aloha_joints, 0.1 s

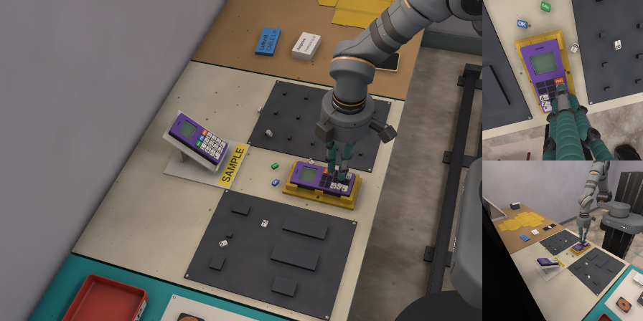R joints 92 -105 31 111 -11 42 -26, 404 -78 836, 3 0 -100, 48 -88 1, 19. Torso joints 690. Camera 265 735 1830, 27 -59 -76, -94 -34 -7
[1.610, -1.837, 0.545, 1.940, -0.198, 0.727, -0.458, 0.15, 0.690]

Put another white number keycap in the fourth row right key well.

[1.674, -1.906, 0.532, 1.996, -0.198, 0.604, -0.384, 0.13, 0.690]
